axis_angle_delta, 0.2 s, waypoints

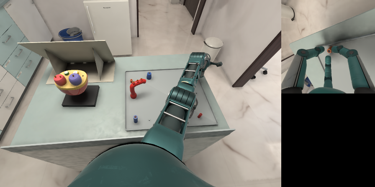R 669 -406 902, 28 -19 -94, -57 75 -33, 25, tips 0 -21 153, 17 10 153, -18 10 153. Base. Head -5 54. Camera 102 -6 1506, 58 -5 -81, -9 -100 0

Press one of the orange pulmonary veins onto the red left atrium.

position: 0.0 0.0 -1.2; gripper: 2.5; thumb: 0.0 0.0 0.0; index: 0.0 0.0 0.0; middle: 0.0 0.0 0.0
base: 0.0 0.0 0.0
head: 0.1 0.0
